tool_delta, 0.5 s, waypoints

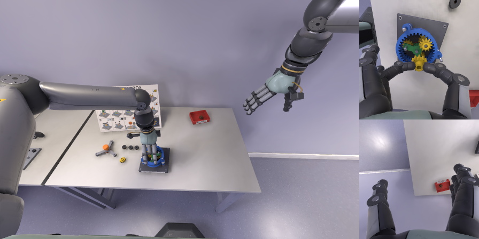R 337 345 384, 0 100 0, -100 0 2, 126, tips 0 -75 145, 23 74 147, 0 74 147, -23 74 147. L -143 609 368, -1 100 -3, -6 3 100, 12, tips 0 16 128, 23 -81 143, 0 -14 130, -23 -81 143. Base. Camera 742, 0 73 68, 100 0 0

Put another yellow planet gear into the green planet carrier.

R500500501i500500500m500500500 L470500519500499504488t500497499i500498499m500504498r500498499 B500500500
